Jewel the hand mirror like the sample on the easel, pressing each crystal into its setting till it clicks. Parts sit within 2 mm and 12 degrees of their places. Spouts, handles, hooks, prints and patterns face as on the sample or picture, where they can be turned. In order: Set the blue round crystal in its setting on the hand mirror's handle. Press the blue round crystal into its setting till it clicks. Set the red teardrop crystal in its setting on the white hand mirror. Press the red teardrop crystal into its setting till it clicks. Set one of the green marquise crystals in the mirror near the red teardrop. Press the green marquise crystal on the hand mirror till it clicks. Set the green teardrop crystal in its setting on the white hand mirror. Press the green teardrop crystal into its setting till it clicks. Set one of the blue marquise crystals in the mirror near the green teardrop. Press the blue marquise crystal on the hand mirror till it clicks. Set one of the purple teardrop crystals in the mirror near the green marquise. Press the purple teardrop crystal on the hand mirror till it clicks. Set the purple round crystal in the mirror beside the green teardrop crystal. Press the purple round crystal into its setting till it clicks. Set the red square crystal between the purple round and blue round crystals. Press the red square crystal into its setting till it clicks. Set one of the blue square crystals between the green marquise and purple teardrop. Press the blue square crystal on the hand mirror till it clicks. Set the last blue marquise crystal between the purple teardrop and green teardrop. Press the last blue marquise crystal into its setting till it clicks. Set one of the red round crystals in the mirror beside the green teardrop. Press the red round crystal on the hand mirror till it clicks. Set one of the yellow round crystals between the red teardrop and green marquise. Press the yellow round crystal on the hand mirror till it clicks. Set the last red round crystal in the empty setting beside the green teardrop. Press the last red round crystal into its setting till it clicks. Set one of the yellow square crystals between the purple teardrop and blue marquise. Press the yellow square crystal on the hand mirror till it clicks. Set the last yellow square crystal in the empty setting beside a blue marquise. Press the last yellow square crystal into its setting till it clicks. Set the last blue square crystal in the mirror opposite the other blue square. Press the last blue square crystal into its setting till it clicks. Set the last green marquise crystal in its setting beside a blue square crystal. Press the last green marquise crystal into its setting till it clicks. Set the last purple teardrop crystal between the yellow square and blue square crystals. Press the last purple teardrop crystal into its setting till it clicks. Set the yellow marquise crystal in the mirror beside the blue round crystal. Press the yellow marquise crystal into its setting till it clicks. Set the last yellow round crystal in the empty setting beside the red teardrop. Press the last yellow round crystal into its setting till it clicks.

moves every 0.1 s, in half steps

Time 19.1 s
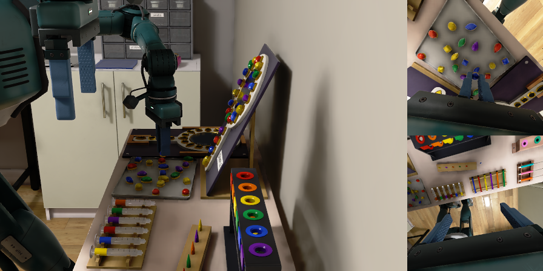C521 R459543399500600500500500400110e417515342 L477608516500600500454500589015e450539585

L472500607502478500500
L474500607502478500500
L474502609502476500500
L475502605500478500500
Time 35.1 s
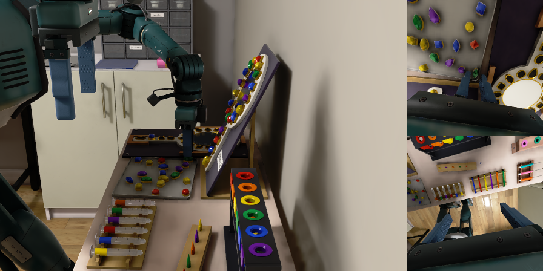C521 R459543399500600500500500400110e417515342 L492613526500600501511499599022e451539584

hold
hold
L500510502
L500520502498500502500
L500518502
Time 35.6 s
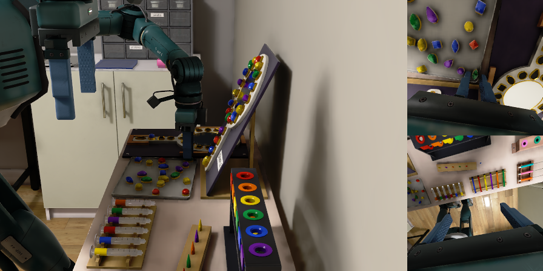C521 R459543399500600500500500400110e417515342 L492615526500600500511500599022e451540584

L500512500
L500508500
L500504500500500500478
L500502500
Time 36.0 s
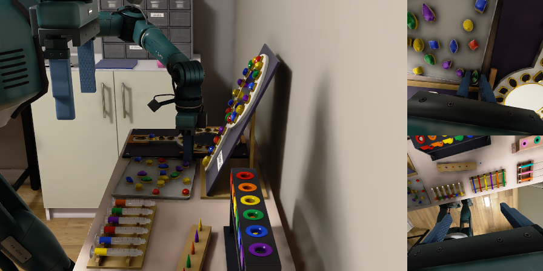C521 R459543399500600500500500400110e417515342 L492617526499600500511500599017e451540584

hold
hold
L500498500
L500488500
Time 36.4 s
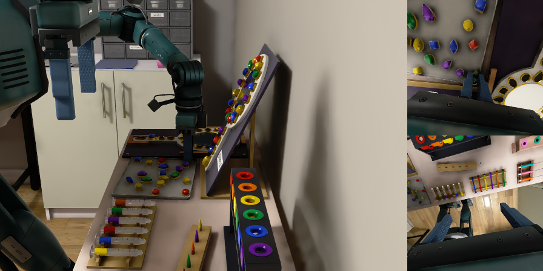C521 R459543399500600500500500400110e417515342 L492616526499600500511500599012e451540584

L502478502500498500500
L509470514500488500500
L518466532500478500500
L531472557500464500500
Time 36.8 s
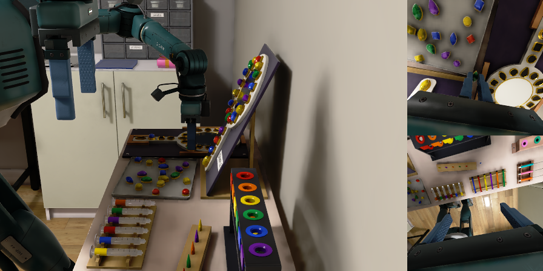C521 R459543398500600500500500400110e417515342 L495610531500600500499500600012e449538586

L542482574500454500500
L551490590502450500500
L557496599502448500500
L559502602502448498500e493494507
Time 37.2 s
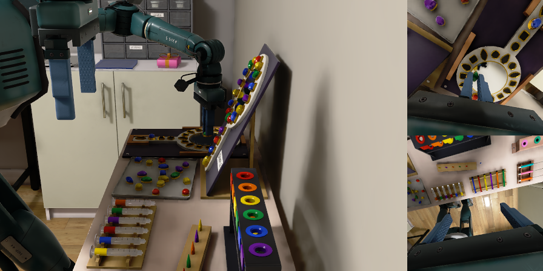C521 R459543399500600500500500400110e417515342 L506608551499600500461500592012e445537590

L557504601500448498500
L551504590500452498500
L540508573502462500500
L528510551502472500500
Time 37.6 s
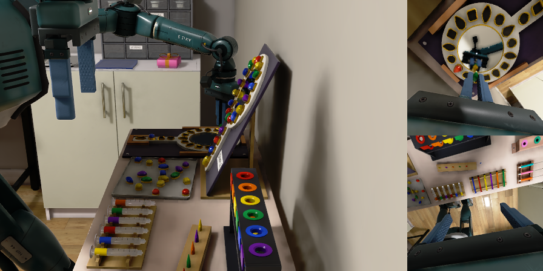C521 R459543399500600500500500400110e417516342 L516609570499600500433500575012e446538589

L518510530502482498500
L509506514500492498500
hold
hold
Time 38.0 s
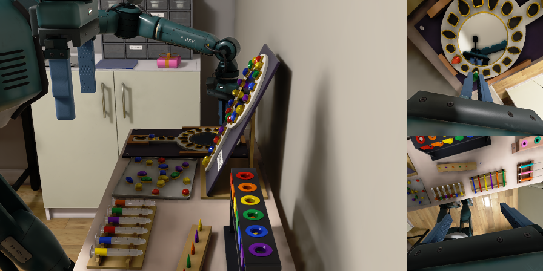C521 R459543399500600500500500400110e417516342 L518610572500600500429500570012e446539588

hold
hold
L500508500500498500500
L500516500500496500500
L500518500
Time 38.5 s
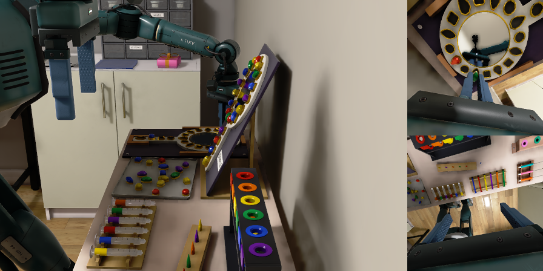C521 R459543399500600500500500400110e418516342 L518612572500600500428500569012e447539588

L500514500
hold
L500502500500498500510
L500502500500498500505
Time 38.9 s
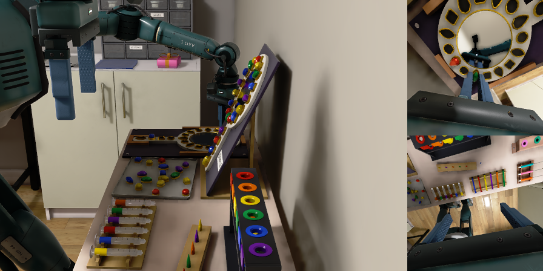C521 R459543399500600500500500400110e418516342 L518614572500600500427500569018e447540588

hold
hold
L500498500
L500490500
L500484500
